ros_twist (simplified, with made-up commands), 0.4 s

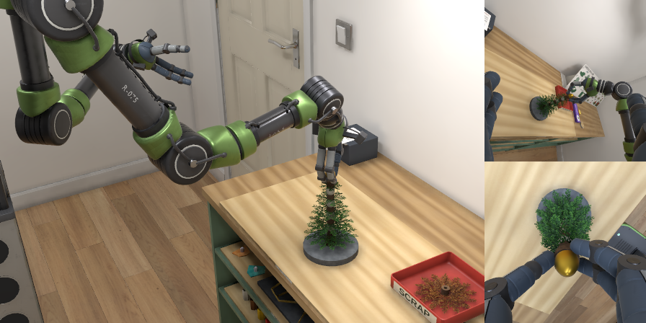R 651 -110 229, -2 -1 -100, -79 -62 2, 17, tips 0 -18 145, 12 14 146, -12 17 147. L 448 288 427, 81 -54 -22, -19 -61 77, 126, tips 0 75 145, 12 -74 147, -12 -74 147. Base. Camera -57 -1266 1005, 34 81 -48, 91 -41 -6

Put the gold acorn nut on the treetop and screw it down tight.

right_twist: {linear: {x: -0.001, y: 0.001, z: 0.001}, angular: {x: 0.01, y: 0.00, z: -0.12}}
right_gripper: {position: 0.002}
right_thumb: {thumb_x: 0.000, thumb_y: 0.000, thumb_z: 0.000}
right_index: {index_x: 0.000, index_y: 0.000, index_z: 0.000}
right_middle: {middle_x: 0.000, middle_y: 0.000, middle_z: 0.000}
left_twist: {linear: {x: 0.000, y: 0.000, z: 0.000}, angular: {x: 0.00, y: 0.00, z: 0.00}}
left_gripper: {position: 0.126}
left_thumb: {thumb_x: 0.000, thumb_y: 0.000, thumb_z: 0.000}
left_index: {index_x: 0.000, index_y: 0.000, index_z: 0.000}
left_middle: {middle_x: 0.000, middle_y: 0.000, middle_z: 0.000}
cmd_vel: {linear: {x: 0.000, y: 0.000}, angular: {z: 0.000}}
